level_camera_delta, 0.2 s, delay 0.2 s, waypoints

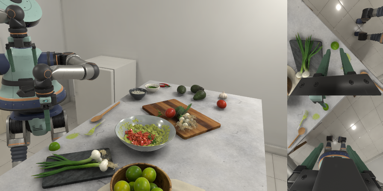R -517 263 936, 0 100 0, -94 0 -33, 80. L -382 464 789, -3 100 -2, -42 0 91, 31. Camera 575, 1 37 93, 100 -3 0

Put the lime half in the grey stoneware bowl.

R500500500 L509538502494471508538
